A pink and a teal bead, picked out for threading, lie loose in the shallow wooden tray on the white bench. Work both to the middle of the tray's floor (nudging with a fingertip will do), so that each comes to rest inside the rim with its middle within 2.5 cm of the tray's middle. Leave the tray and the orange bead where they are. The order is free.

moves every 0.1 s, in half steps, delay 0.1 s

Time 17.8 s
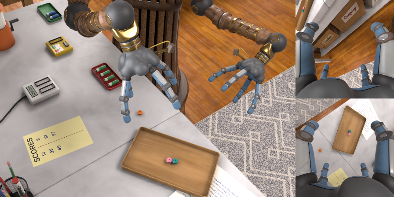C549 R503702427535588468432500427195t500390679i610500679m500610679r391500679e432695525 L590763489438562452437496577195t500610679i610500679m500390679r390500679e566727602

hold
hold
hold
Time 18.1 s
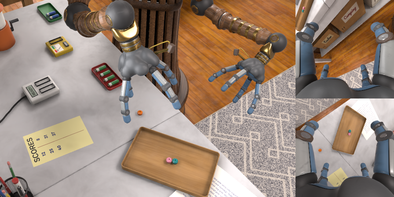C549 R503702427535588468432500427195t500390679i610500679m500610679r391500679e432695525 L590763489438562452437496577195t500610679i610500679m500390679r390500679e566727602

done
